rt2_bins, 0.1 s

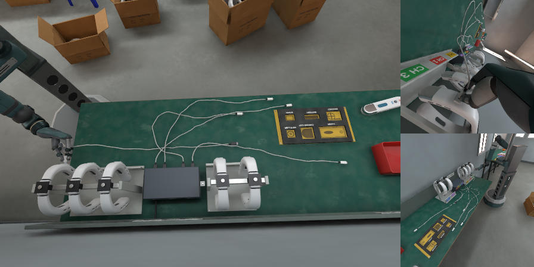R 142 612 179, 65 68 -33, -73 69 0, 0, tips 12 36 123, 16 56 126, 6 45 63. Base. Camera -24 1198 989, -26 -21 -94, -55 83 -3

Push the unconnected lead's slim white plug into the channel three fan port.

0 129 128 128 128 128 128 255 128 128 128 128 128 128 128 128 128 128 128 128
